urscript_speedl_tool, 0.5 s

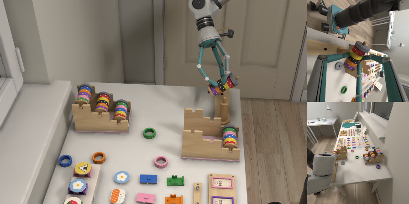R 209 956 1238, 21 61 -76, -41 -65 -64, 31, tips 0 -32 199, 12 12 196, -12 12 196. Base. Camera 1115, -1 64 77, 100 2 0

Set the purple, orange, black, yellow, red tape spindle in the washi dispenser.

speedl(in_tool([0.000, 0.080, 0.042, 0.54, 0.00, -1.11]), a=5)
rq_move(231)
set_thumb([0.000, 0.003, -0.002])
set_index([0.007, -0.003, 0.001])
set_middle([-0.005, -0.005, 0.002])
set_base([0.000, 0.000, 0.000])
